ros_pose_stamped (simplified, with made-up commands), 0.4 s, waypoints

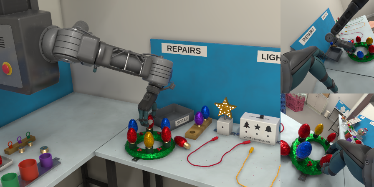R 433 -298 899, 1 1 -100, -99 12 0, 36, tips 15 20 124, 24 71 125, 6 71 125, -10 44 55. L 456 -61 1126, 0 -3 -100, -61 79 -2, 96, tips 15 12 123, 21 -106 124, 4 -106 125, -13 -107 122. Camera -809 -1073 1610, 78 51 -36, 53 -85 -6
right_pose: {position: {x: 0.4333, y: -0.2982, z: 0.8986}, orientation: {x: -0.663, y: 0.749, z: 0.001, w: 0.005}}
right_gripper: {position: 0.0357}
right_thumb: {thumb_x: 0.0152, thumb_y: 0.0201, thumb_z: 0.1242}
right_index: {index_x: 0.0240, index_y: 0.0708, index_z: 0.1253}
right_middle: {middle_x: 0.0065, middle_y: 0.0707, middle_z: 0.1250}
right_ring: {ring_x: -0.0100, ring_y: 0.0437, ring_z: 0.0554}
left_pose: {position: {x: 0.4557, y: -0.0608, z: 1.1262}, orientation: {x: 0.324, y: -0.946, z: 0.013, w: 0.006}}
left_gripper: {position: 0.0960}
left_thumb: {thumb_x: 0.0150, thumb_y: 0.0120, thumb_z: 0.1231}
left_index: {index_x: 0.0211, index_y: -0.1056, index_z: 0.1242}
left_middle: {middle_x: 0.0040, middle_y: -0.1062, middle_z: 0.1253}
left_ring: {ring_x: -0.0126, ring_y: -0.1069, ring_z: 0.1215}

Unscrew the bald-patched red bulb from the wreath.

right_pose: {position: {x: 0.4331, y: -0.2984, z: 0.8978}, orientation: {x: -0.756, y: 0.655, z: 0.002, w: 0.002}}
right_gripper: {position: 0.0401}
right_thumb: {thumb_x: 0.0155, thumb_y: 0.0169, thumb_z: 0.1242}
right_index: {index_x: 0.0238, index_y: 0.0741, index_z: 0.1253}
right_middle: {middle_x: 0.0066, middle_y: 0.0739, middle_z: 0.1251}
right_ring: {ring_x: -0.0100, ring_y: 0.0430, ring_z: 0.0557}
left_pose: {position: {x: 0.4557, y: -0.0610, z: 1.1262}, orientation: {x: 0.324, y: -0.946, z: 0.013, w: 0.007}}
